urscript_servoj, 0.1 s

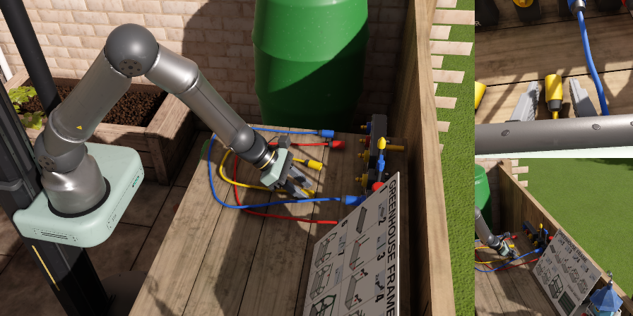R joints 2 38 24 120 -133 34 -39, 622 133 885, 75 -3 -66, -4 -100 0, 40. Torso joints 502. Base. Camera 736 -715 1754, -24 71 -66, 96 26 -8
servoj([0.0264, 0.6547, 0.4188, 2.0863, -2.3197, 0.6013, -0.6891])
rq_move(163)
set_torso([0.502])
set_base([0.000, 0.000, 0.0000])

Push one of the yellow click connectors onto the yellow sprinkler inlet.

servoj([0.0283, 0.6736, 0.4208, 2.0814, -2.3378, 0.6134, -0.6775])
